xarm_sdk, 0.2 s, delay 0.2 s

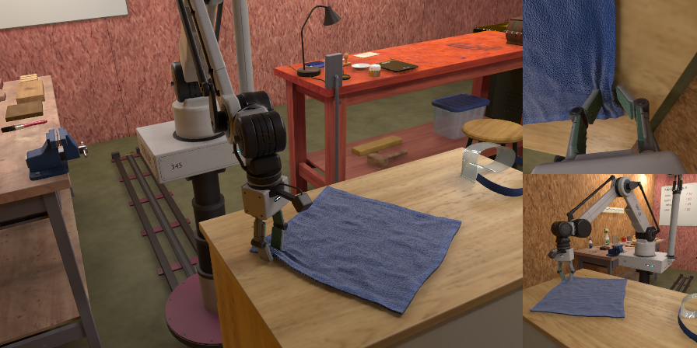R 782 -97 1028, -1 3 -100, 47 -88 -3, 22. Camera 1472 -396 1559, -83 35 -43, 42 91 -7
arm.set_servo_cartesian([781.9, -96.7, 1028.0, -178.4, -0.1, 27.8])
arm.set_gripper_position(151)

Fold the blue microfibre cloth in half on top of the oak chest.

arm.set_servo_cartesian([777.7, -87.8, 1027.1, -178.8, 0.2, 27.8])
arm.set_gripper_position(72)
